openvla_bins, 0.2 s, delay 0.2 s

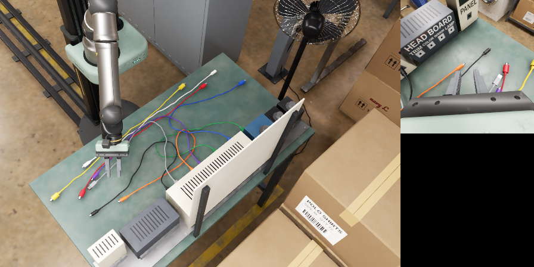R -312 146 1435, -2 95 30, -100 0 -7, 26. Camera 2336, 7 -51 -86

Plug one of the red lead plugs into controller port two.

95 136 131 126 144 153 60
